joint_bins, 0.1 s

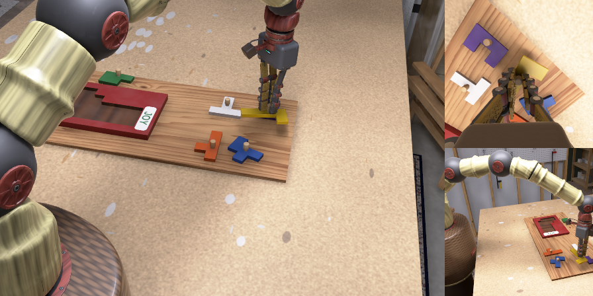R joints 2 56 17 49 -1 57 24, 833 -44 90, 1 0 -100, -44 -90 0, 11. Torso joints 416. Base. Camera -283 -512 864, 70 37 -61, 51 -86 6

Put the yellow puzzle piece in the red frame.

124 123 131 134 128 125 106 0 128 128 128 128
